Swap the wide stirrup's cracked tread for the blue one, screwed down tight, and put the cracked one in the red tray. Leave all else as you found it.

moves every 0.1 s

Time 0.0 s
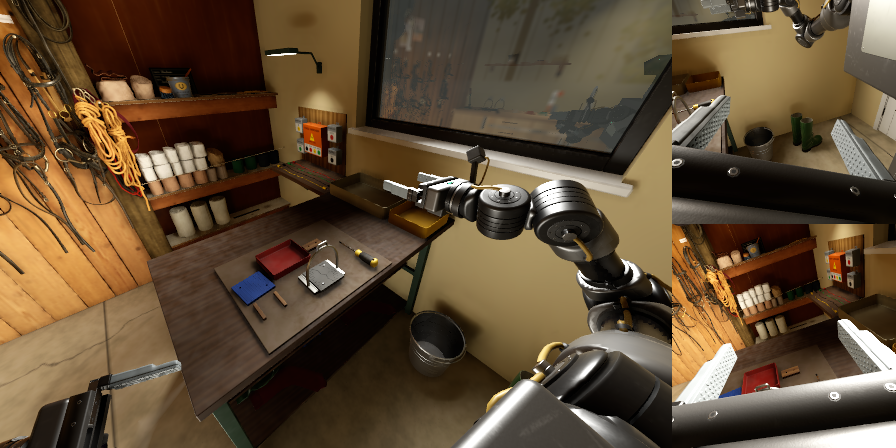C533 R542553385443507582582506557110e631585318 L452590281593507537533531411110e369615202 E471533

hold
R500498500 L500498500
R500495500e500495500 L500495500e500495500
R500490500e500491500 L500490500e500490499
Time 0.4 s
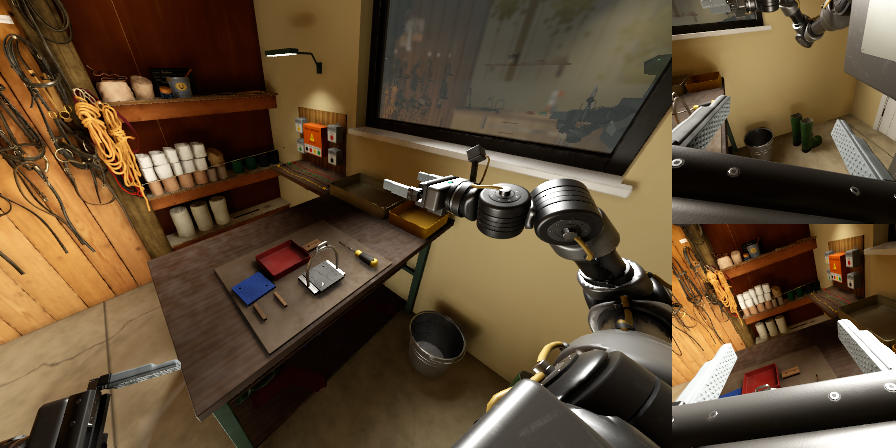C533 R542553385443507582582506557110e631585318 L452590281593507537533531411110e369616202 E471533

R500485500e499486500 L500485500e500485499
R500481499e500481500 L500481500e500481500
R500477499e501476500 L500477500e499478501
R500474500e502472501 L500474500e499477502
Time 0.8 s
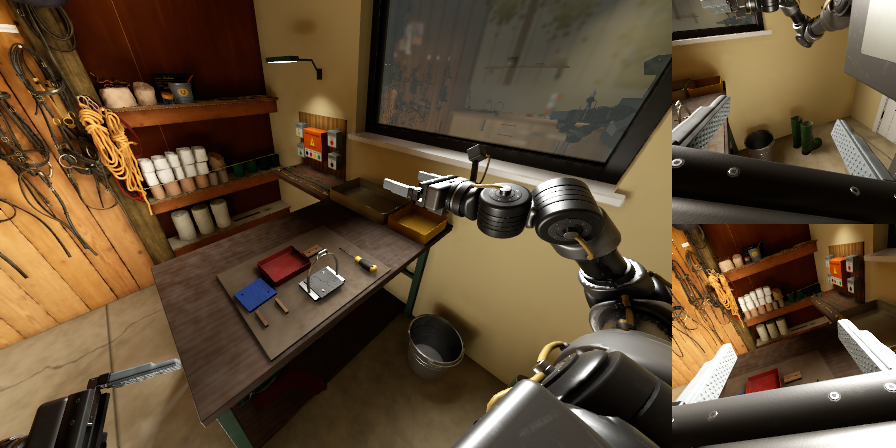C533 R542552385443507582582506557110e631585318 L452589281593507537533531411110e369616203 E471533

R500475500e501474501 L500476499e499478501
R500478500e500478500 L500478500e500479500
R500479500e500478500 L500478500e500479500
R500480500e500480500 L500480500e500480500
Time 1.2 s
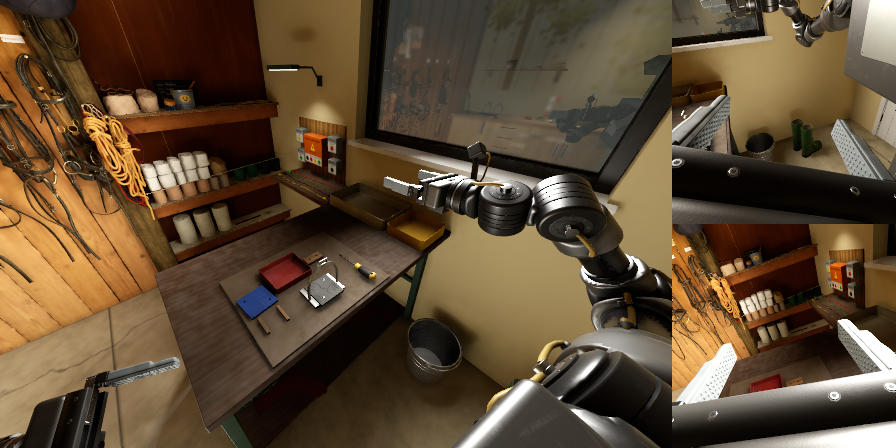C533 R542551385443507582582506557110e631583318 L452588281593507537533531411110e369616203 E471533

R500481500e500482500 L500482500e500481499
R500480500e500480500 L500480500e500481500
R500480500e500480500 L500480500e500480500
R500481499e499482500 L500481500e501480499
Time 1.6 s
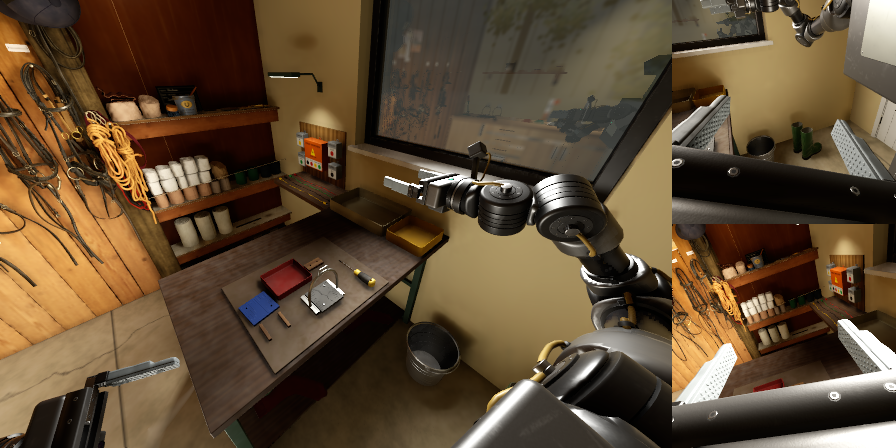C533 R542551385443507582582506557110e631583318 L452589281593507537533531411110e369616203 E471533

R500480499e499481500 L500480500e501480499
R500478500e500479500 L500478500e500479500
R500478500e500478500 L500478499e500478500
R500479500e500479500 L500479499e500479499
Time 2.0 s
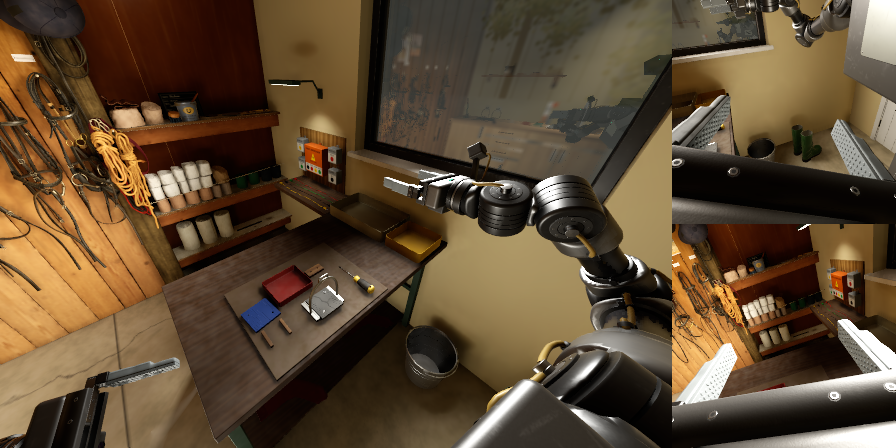C533 R542551385443507582582506557110e631584318 L452589281593507537533531411110e369616203 E471533

R500480500e500480500 L500480500e500479499
R500479500e500479500 L500479500e500479500
R500478500e500478500 L499478500e500479500
R500479500e500479500 L500479500e500479500
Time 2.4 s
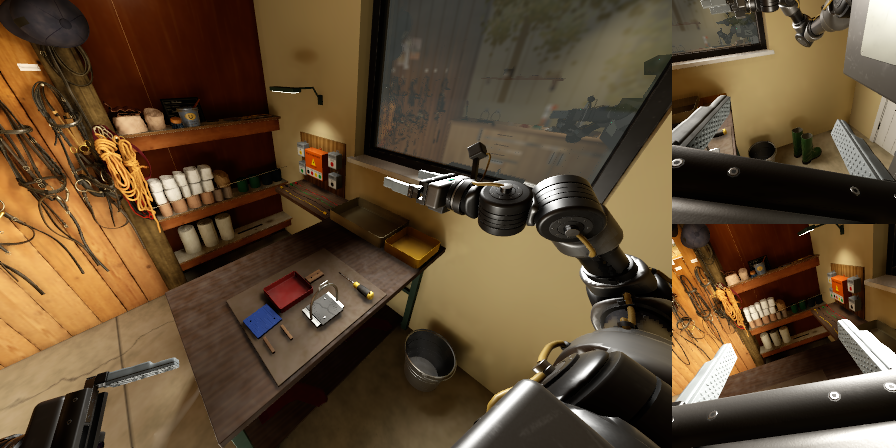C533 R542551385443507582582506557110e631584318 L452589281593507537533531411110e369616203 E471533

R500479500e500480500 L500480500e500479500
R500480500e500480500 L500480500e500480500
R500481499e500482500 L500481500e500481499
R500484499e499486499 L500484500e501482498
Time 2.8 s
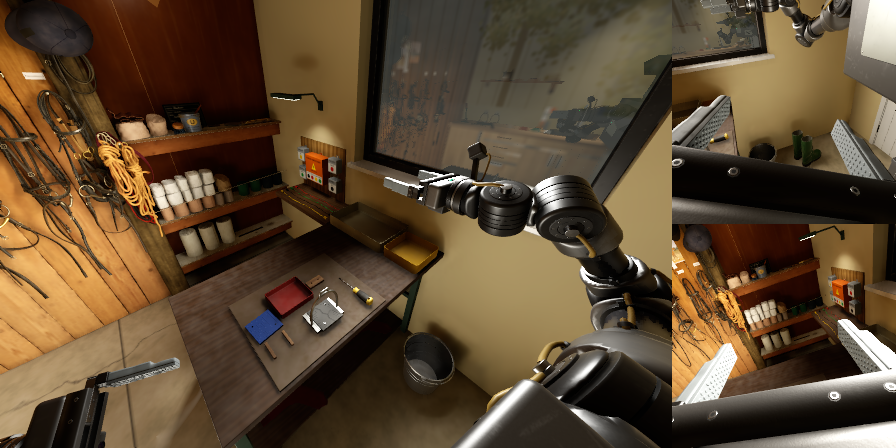C533 R542551385443507582582506557110e631584318 L452589281593507537533531411110e369616203 E471533

R500488500e498491498 L500488500e502485497
R500493500e498496499 L500493500e502491498
Re499499500
hold
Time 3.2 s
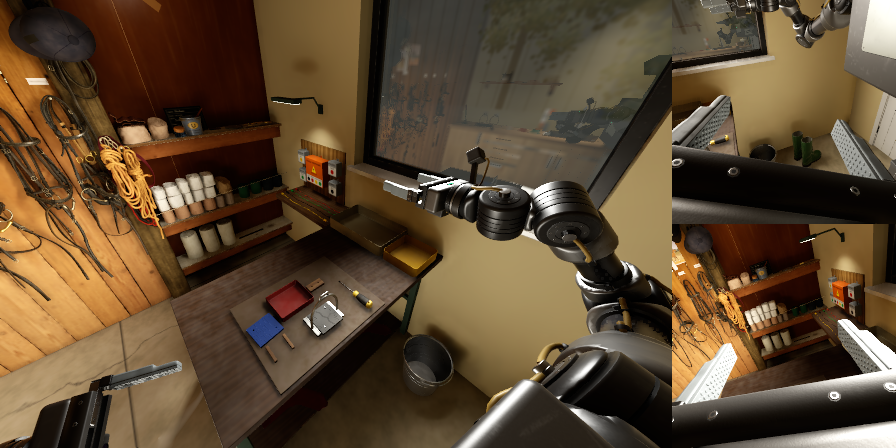C533 R542553385443507582582506557110e630586318 L452591281593507537533531411110e369615202 E471533

hold
hold
hold
R500500500
R498501500
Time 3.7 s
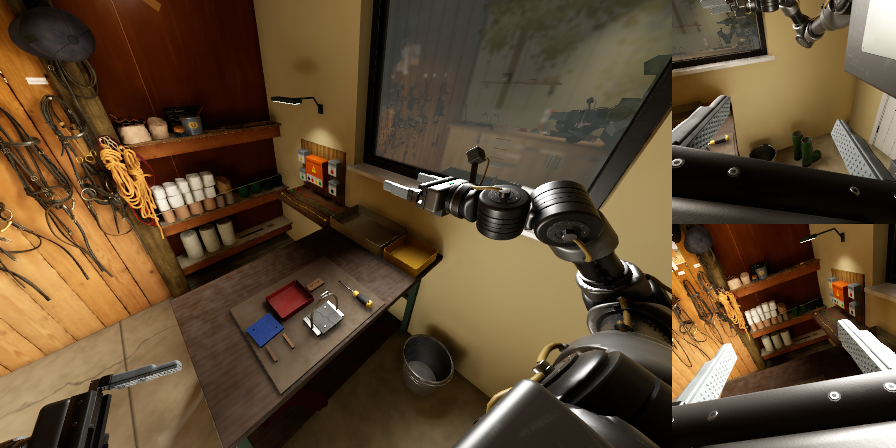C533 R542553385443507582582506557110e630585318 L452591281593507537533531411110e369615202 E471533

R494504501500499500500
R491506502500498501500e498505501
R487510503500497502500e496507500
R484513504499497502500e495509501
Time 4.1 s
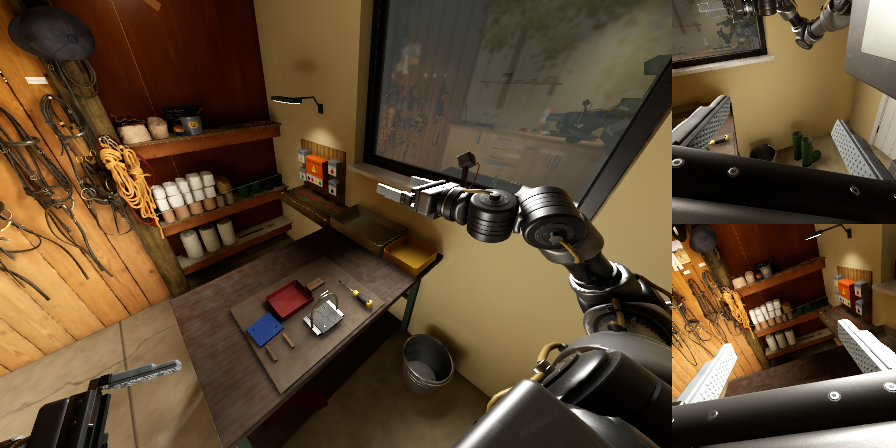C533 R537556386440506580580508559110e630587318 L452590281593507537533531411110e369615202 E471533

R481516504499497502500e493512502
R478520503500497502500e491515502
R476523504499497502500e490517503
R475526505498497503500e489517502
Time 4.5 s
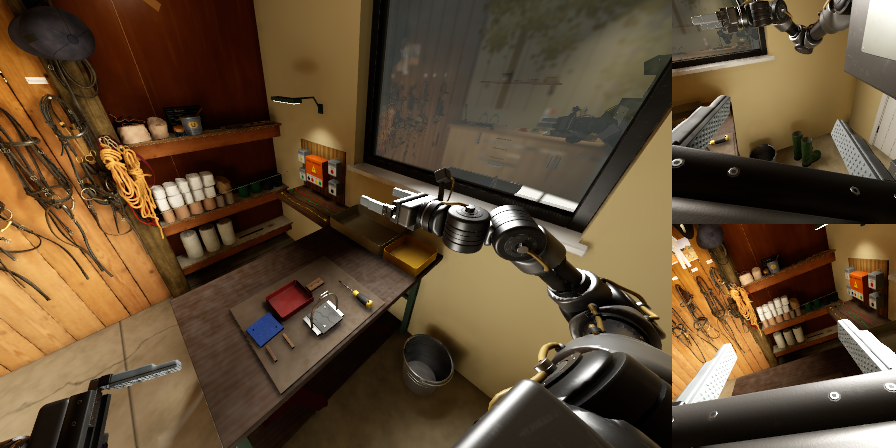C533 R528566388437506577577511563110e626593320 L452590281593507537533531411110e369615202 E471533

R474531504498498503500e488519501
R474535503498499502500e487520501
R473539501497500501500e486520501
R474543500496501501500e485520500
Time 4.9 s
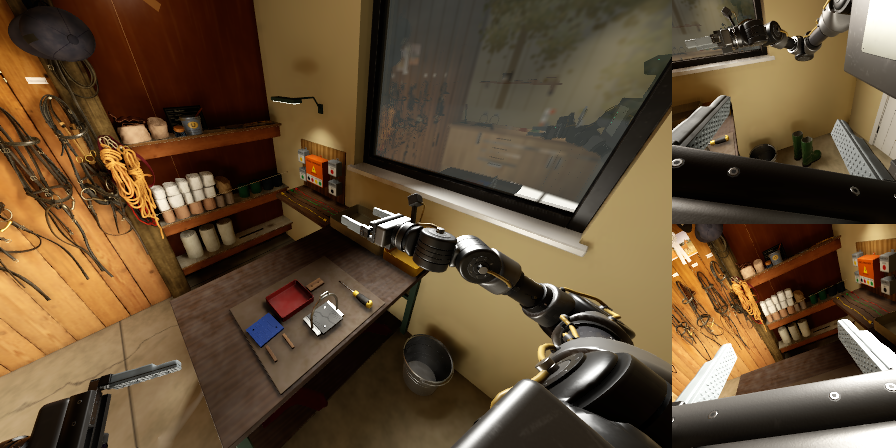C533 R516582389436508576576516563110e620601320 L452591281593507537533531411110e369615202 E471533

R475548498495501500500e484521500
R476552495495502498500e483521500
R477554491495502496500e483520500
R479557487494502495500e483519499
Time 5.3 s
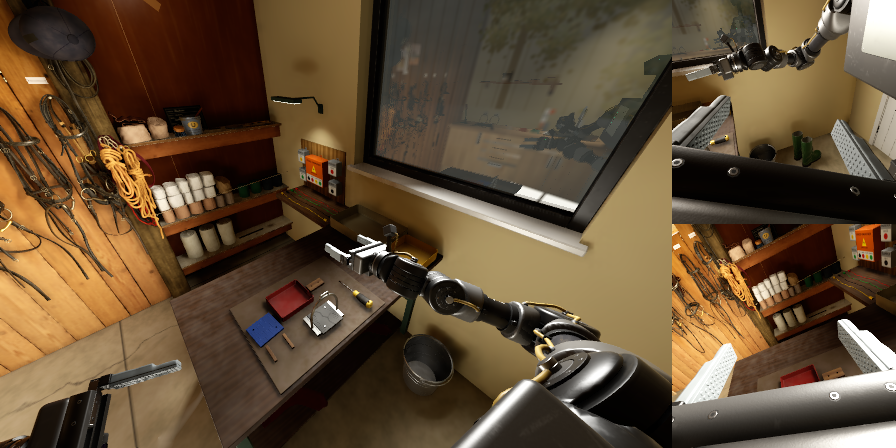C533 R506604386438516577579517559110e613610320 L452590281593507537533531411110e369615202 E471533

R481558483493502494500e483518498
R483557480494502492500e483516499
R486555477494501491500e483514499
R489553476494501491500e484513499
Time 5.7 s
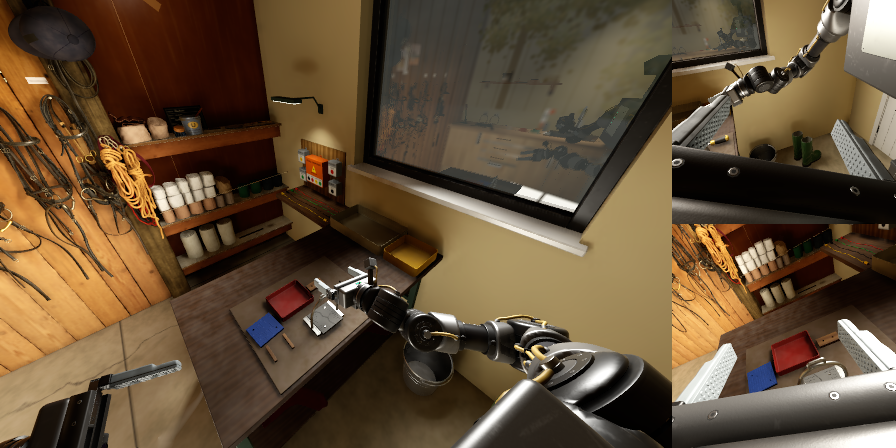C533 R499629378443530576582513556110e606618319 L452591281593507537533531411110e369615202 E471533

R491549474494500490500e485513499
R494544474495500490500e486511499
R496540475496500491500e488509499
R498535477496499492500e490507499
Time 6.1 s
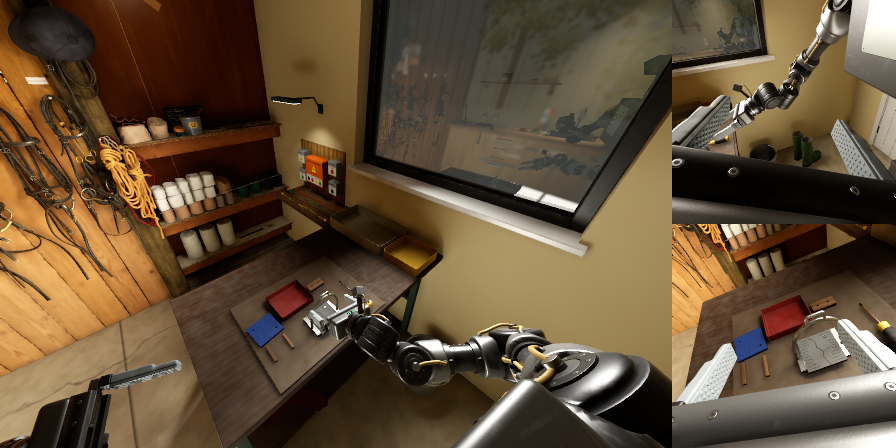C533 R497648367448543574583505556110e599622319 L452591281593507537533531411110e369615202 E471533

R499528480497499493500e492507499
R500522483497499494500e493505499
R500516488498499495500e495503499
R501510492e497502500
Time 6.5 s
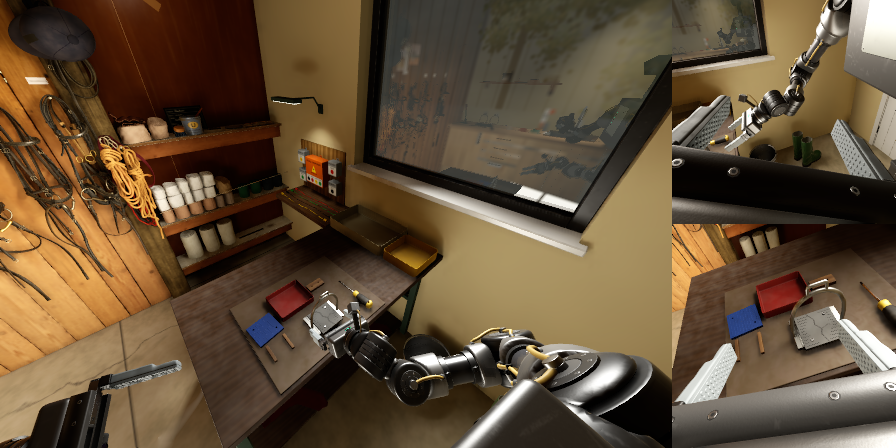C533 R497657360450549571582500557110e597625318 L452591281593507537533531411110e369615202 E471533

R501505496499500499500
hold
hold
hold
E509507
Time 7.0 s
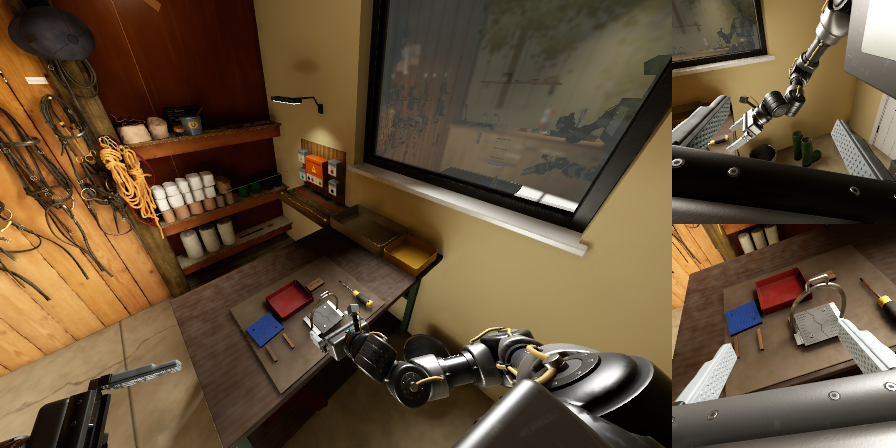C533 R497658360451550571582500557110e596625318 L452590281593507537533531411110e369615202 E471533

E532527
E563553
E587573
E591577
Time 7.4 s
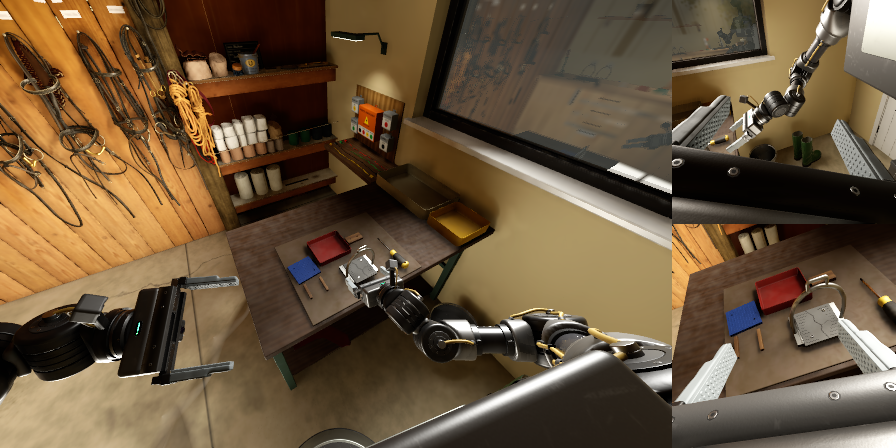C546 R531653359471550582594500533110e616620293 L467586295599507511509531405110e367611241 E486546

E573562
hold
hold
hold
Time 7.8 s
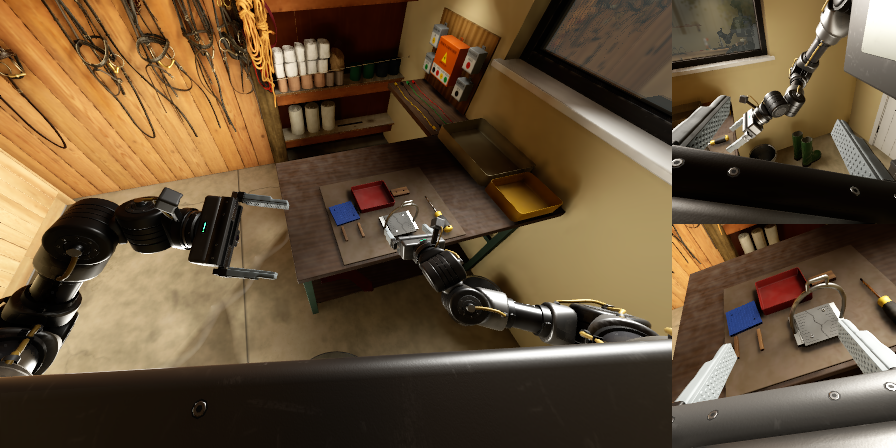C555 R556650354488550586599500514110e626617272 L480583303599507492490531405110e371608269 E497555

hold
hold
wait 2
B500500498
B500500493
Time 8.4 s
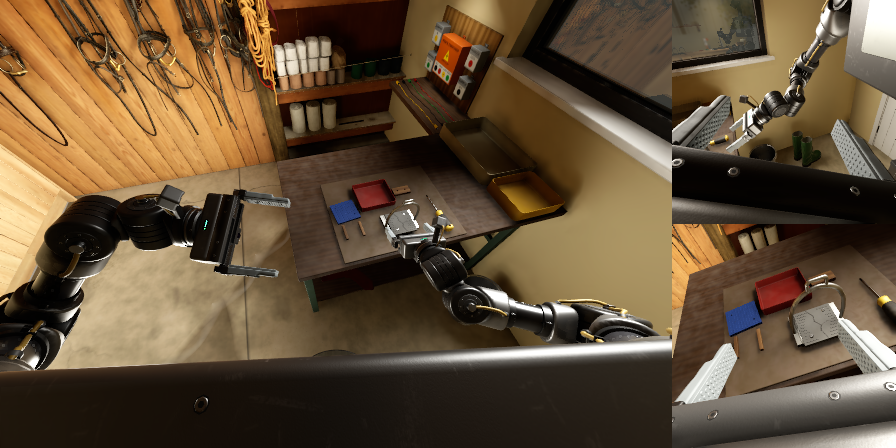C555 R556650353488550586599500514110e626617272 L480583303599507492490531405110e371608270 E498555

B500500485
R500500500 B500500475
R501500500 B500500466
B500500459
